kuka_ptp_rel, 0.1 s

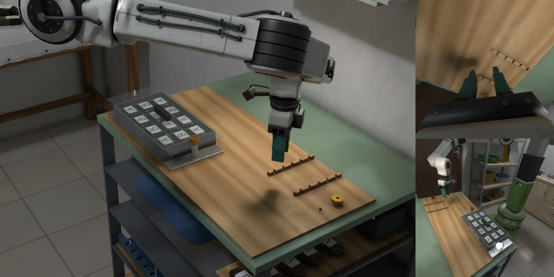R joints 45 86 -118 87 -93 62 -89, 804 -15 106, 0 0 -100, 73 68 0, 37. Torso joints 494. Base. Camera 73 -993 871, 41 75 -52, 88 -47 1

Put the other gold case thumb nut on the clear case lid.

PTP_REL {A1 0.46, A2 -0.45, A3 0.24, A4 -3.73, A5 1.24, A6 0.21, A7 -5.49}
